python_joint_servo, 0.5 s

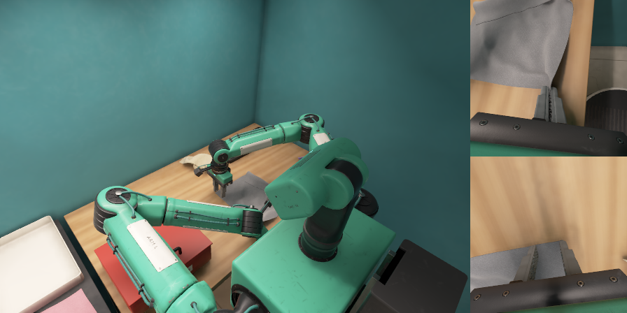R joints 96 40 -100 107 92 -83 -20, 556 -167 27, 0 0 -100, 100 -7 0, 36. L joints 98 3 -106 131 47 -63 47, 332 -150 26, 29 -53 -80, -94 0 -34, 2. Torso joints 542. Base. Camera -63 374 841, 56 -56 -61, -69 -72 3
right.servo_j([1.673, 0.706, -1.739, 1.875, 1.609, -1.449, -0.343])
right.gripper.move(0.036)
left.servo_j([1.705, 0.059, -1.846, 2.292, 0.818, -1.093, 0.821])
left.gripper.move(0.002)
torso.move(0.542)
base.move(0.000, 0.000, 0.000)

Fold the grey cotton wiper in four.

right.servo_j([1.651, 0.704, -1.747, 1.875, 1.586, -1.431, -0.338])
left.servo_j([1.706, 0.058, -1.846, 2.293, 0.817, -1.094, 0.821])
